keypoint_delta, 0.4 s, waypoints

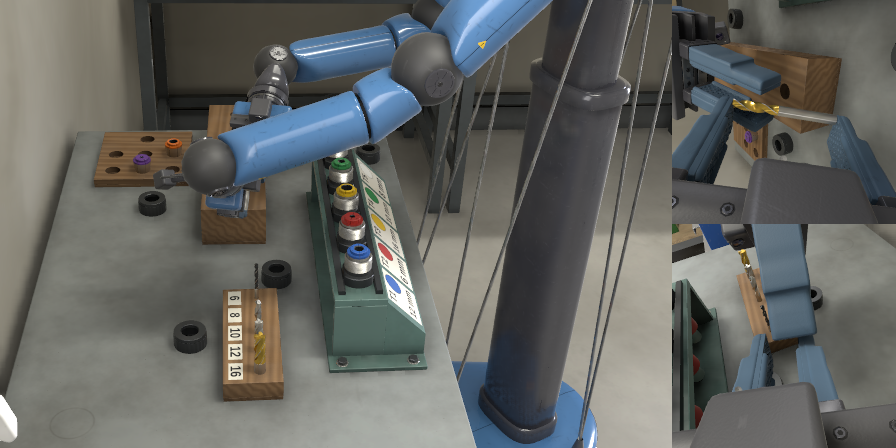R -106 769 1331, -12 41 -90, -99 0 13, 23. L -121 775 1300, 11 59 80, -8 81 -59, 79. Base. Camera 947, 2 54 84, 100 -4 0

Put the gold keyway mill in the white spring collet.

R500501495477500502522500496 L500500500501492506500507495 B500500500
